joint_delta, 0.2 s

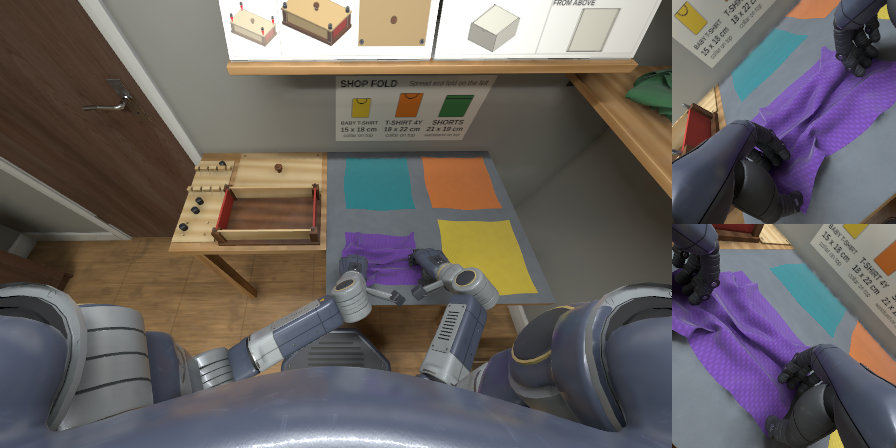R joints 47 -23 -13 107 26 -62 -58, 338 -245 15, 0 0 -100, 97 24 0, 42, tips 15 19 124, 21 75 125, 4 75 125, -12 74 122, -28 77 109. L joints -63 -1 1 92 -31 -69 59, 320 -63 15, 0 0 -100, -99 16 0, 41, tips 15 -20 125, 21 -74 125, 4 -76 125, -13 -75 122, -27 -77 109. Torso joints 660. Base. Head 0 60. Camera 98 0 724, 50 0 -87, 0 -100 0

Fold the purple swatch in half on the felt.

R500500499499498500501494t500503500i500495500m500496500r500494500l500495500 L500500500499502500500492t500495500i500505500m500505500r500505500l500505500 B500500500
